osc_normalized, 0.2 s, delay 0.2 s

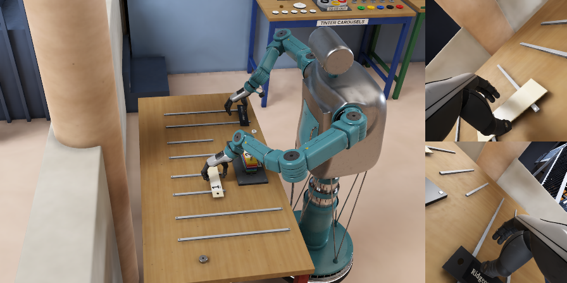R 386 -324 55, 0 0 -100, 100 -9 0, 51, tips 15 14 124, 21 79 125, 4 79 125. L 562 117 41, 0 0 -100, -100 0 0, 51, tips 15 -14 124, 21 -80 125, 4 -80 125. Base. Camera 822 1532 1333, -13 -78 -61, -99 15 2

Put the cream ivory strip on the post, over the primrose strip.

[-0.070, -0.058, -0.020, 0.002, -0.003, -0.012, -0.07, 0.000, 0.000, 0.000, 0.000, 0.000, 0.000, 0.000, 0.000, 0.000, 0.000, 0.000, 0.000, 0.000, 0.000, 0.000, -0.07, 0.000, 0.000, 0.000, 0.000, 0.000, 0.000, 0.000, 0.000, 0.000, 0.000, 0.000, 0.000]
